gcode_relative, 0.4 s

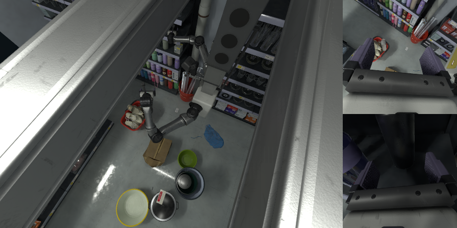R 652 -646 1313, 29 -95 -11, -96 -29 0, 94. L 425 294 1510, 41 -73 -55, -88 -47 -3, 94. Base. Camera -8 765 2518, 16 -34 -92, -90 -44 0

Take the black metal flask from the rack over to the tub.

T1 G91 G1 X5.0 Y-20.4 Z-0.9
